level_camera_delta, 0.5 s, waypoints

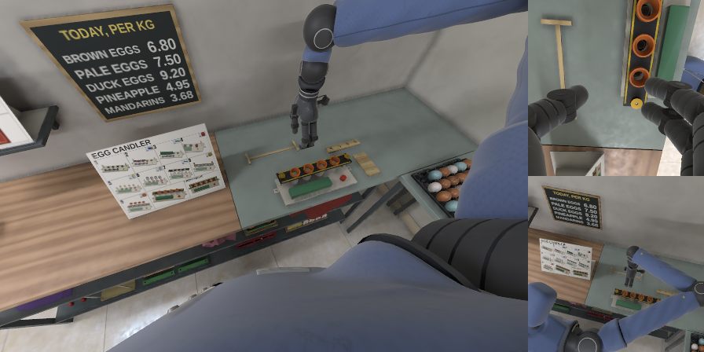R 136 549 546, 0 100 0, 33 0 -94, 60, tips 0 -42 176, 15 40 178, -15 41 178. Base. Head -14 56. Camera 790, 0 83 55, 100 0 0

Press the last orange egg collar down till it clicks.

done
